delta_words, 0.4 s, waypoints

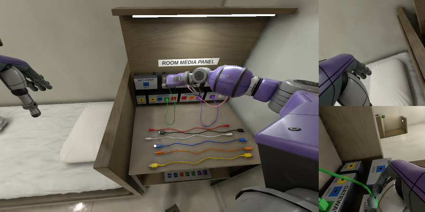R 58 382 542, -16 73 66, -99 -14 -8, 0, tips 20 37 105, 19 56 106, 7 44 69, -10 40 61. L -321 189 217, 0 100 0, 45 0 -89, 96, tips 15 12 123, 21 -106 124, 4 -106 125, -13 -107 122. Base. Head -27 46. Camera 1377, 0 71 70, 100 0 0

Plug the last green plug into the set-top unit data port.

R right 2 away 13 cw 1t499511494i502491496m500500495r500501497 L down 1 away 2 tipaway 0 B500500500
